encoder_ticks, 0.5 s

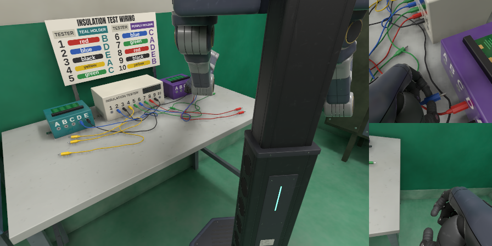R joints 67 29 -32 99 55 -97 -12, 443 -339 154, -4 40 -91, 100 9 0, 12, tips 17 28 106, 17 66 108, 6 43 74, -10 40 66, -21 39 59. L joints -15 46 0 49 -29 -98 147, 613 180 45, 48 1 -88, 54 -79 29, 1, tips 18 -35 106, 19 -56 108, 7 -46 62, -10 -43 56, -22 -42 51. Torso joints 662. Base. Camera -598 273 532, 87 -3 -50, -6 -100 -3
2815,2375,1682,3174,2676,945,1909,12,17,28,106,17,66,108,6,43,74,-10,40,66,-21,39,59,1878,2571,2044,2606,1720,932,3723,1,18,-35,106,19,-56,108,7,-46,62,-10,-43,56,-22,-42,51,662,0,0,2048

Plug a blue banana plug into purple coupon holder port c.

2815,2376,1682,3173,2676,945,1909,12,17,28,106,17,66,108,6,44,73,-10,40,66,-21,39,59,1893,2584,2046,2558,1721,973,3727,0,20,-49,98,21,-43,99,7,-46,61,-10,-44,55,-22,-42,50,662,0,0,2048
